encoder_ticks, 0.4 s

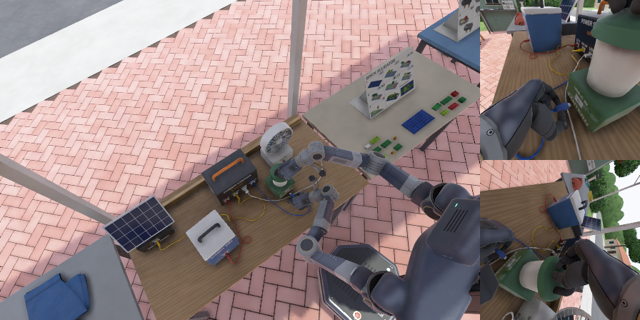R joints 9 76 -53 58 69 -69 -56, 662 14 212, 44 -5 -90, 10 100 -1, 0, tips 15 36 125, 16 59 126, 7 43 74, -10 40 66, -21 39 60. L joints 0 62 -88 67 16 -98 159, 593 24 34, 57 -13 -81, -23 -97 -1, 2, tips 18 -33 107, 18 -55 109, 7 -45 63, -10 -42 56, -22 -41 51. Torso joints 551. Base. Camera 308 483 1426, 42 -27 -87, -71 -69 -13
2150,2914,1443,2703,2828,1265,1410,0,15,36,125,16,59,126,7,43,74,-10,40,66,-21,39,60,2042,2757,1044,2808,2233,936,3852,2,18,-33,107,18,-55,109,7,-45,63,-10,-42,56,-22,-41,51,551,0,0,2048

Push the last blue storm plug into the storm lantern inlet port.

2150,2910,1443,2698,2829,1269,1404,2,16,34,125,15,58,125,7,43,73,-10,40,66,-21,39,60,2024,2765,1058,2760,2235,962,3839,0,19,-46,99,23,-39,99,7,-45,63,-10,-42,57,-22,-41,51,550,0,0,2048
